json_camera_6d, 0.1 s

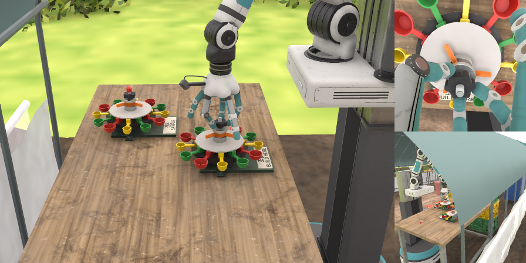R 63 -28 1354, 1 89 46, 74 -31 60, 32, tips 0 -24 146, 89 -29 145, 13 20 145, -15 19 146, -96 -32 142. Base. Camera 722, -1 -89 -46
{"arm": {"position": [0.063, -0.028, 1.354], "rotation": [-0.678, -0.332, 0.656, 0.735, -0.314, 0.601], "gripper": 0.032, "thumb": [0.000, -0.024, 0.146], "index": [0.089, -0.029, 0.145], "middle": [0.013, 0.020, 0.145], "ring": [-0.015, 0.019, 0.146], "little": [-0.096, -0.032, 0.142]}, "base": [0.000, 0.000, 0.000]}

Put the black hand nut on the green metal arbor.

{"arm": {"position": [0.063, -0.028, 1.354], "rotation": [-0.688, -0.328, 0.647, 0.726, -0.319, 0.610], "gripper": 0.034, "thumb": [0.000, -0.025, 0.145], "index": [0.090, -0.029, 0.145], "middle": [0.014, 0.019, 0.146], "ring": [-0.015, 0.019, 0.146], "little": [-0.096, -0.031, 0.142]}, "base": [0.000, 0.000, 0.000]}
